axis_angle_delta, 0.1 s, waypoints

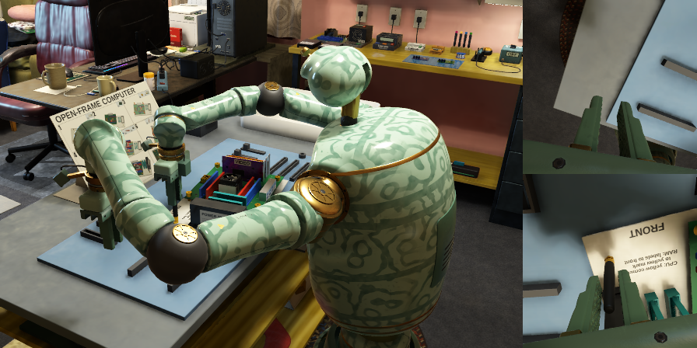R 539 93 914, -1 0 -100, 15 -99 0, 20. L 438 425 1005, -1 0 -100, 16 -99 0, 19. Base. Camera -240 1085 1595, 42 -80 -44, -88 -47 2

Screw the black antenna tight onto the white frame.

right position: 0.0 0.1 -0.1; rotation: 0.00 -0.03 1.00 2.5
left position: 0.0 0.0 0.0; rotation: -0.38 0.92 -0.11 0.3
base: -0.1 0.0 0.0
